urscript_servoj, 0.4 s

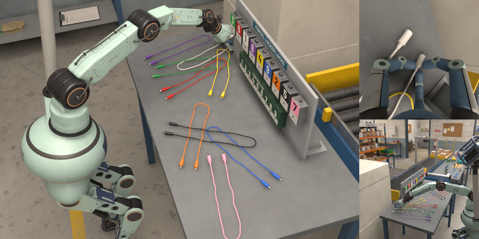R joints -26 59 48 -32 27 99, 747 327 860, 65 11 -75, 51 -80 33, 16, tips 0 -16 132, 14 8 133, -14 8 133. Torso joints 218. Base. Camera 71 -1322 2088, 16 70 -70, 96 -28 -6
servoj([-0.4547, 1.0286, 0.8381, -0.5584, 0.4702, 1.7257])
rq_move(226)
set_thumb([0.000, -0.016, 0.132])
set_index([0.014, 0.008, 0.133])
set_middle([-0.014, 0.008, 0.133])
set_torso([0.218])
set_base([0.000, 0.000, 0.0000])

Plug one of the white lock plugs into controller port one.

servoj([-0.4532, 1.0420, 0.8196, -0.5508, 0.4730, 1.7171])
rq_move(238)
set_thumb([0.000, -0.011, 0.132])
set_index([0.010, 0.005, 0.133])
set_middle([-0.009, 0.006, 0.132])
